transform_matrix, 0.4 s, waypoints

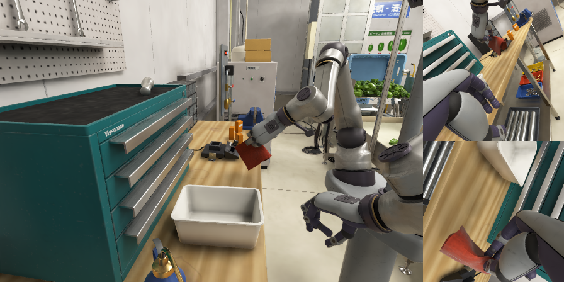R 489 -108 166, 15 -84 -53, 86 37 -35, 0, tips 15 38 137, 23 56 138, 5 54 138, -11 28 70. L 441 285 80, 11 -25 -96, -35 89 -27, 30, tips 17 -28 137, 25 -74 138, 5 -75 138, -11 -31 88. Camera 747 703 464, -12 -94 -33, -99 12 -1
right matrix: -0.493 0.858 0.146 0.489 0.402 0.373 -0.836 -0.108 -0.772 -0.354 -0.529 0.166; gripper: 0.000; thumb: 0.015 0.038 0.137; index: 0.023 0.056 0.138; middle: 0.005 0.054 0.138; ring: -0.011 0.028 0.070
left matrix: -0.929 -0.354 0.107 0.441 -0.370 0.894 -0.251 0.285 -0.007 -0.273 -0.962 0.080; gripper: 0.030; thumb: 0.017 -0.028 0.137; index: 0.025 -0.074 0.138; middle: 0.005 -0.075 0.138; ring: -0.011 -0.031 0.088

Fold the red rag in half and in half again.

right matrix: -0.342 0.939 -0.023 0.437 0.355 0.107 -0.929 -0.119 -0.870 -0.326 -0.369 0.165; thumb: 0.019 0.066 0.126; index: 0.022 0.040 0.131; middle: 0.005 0.042 0.131
left matrix: -0.929 -0.355 0.107 0.442 -0.371 0.894 -0.252 0.285 -0.006 -0.274 -0.962 0.080; index: 0.024 -0.074 0.138
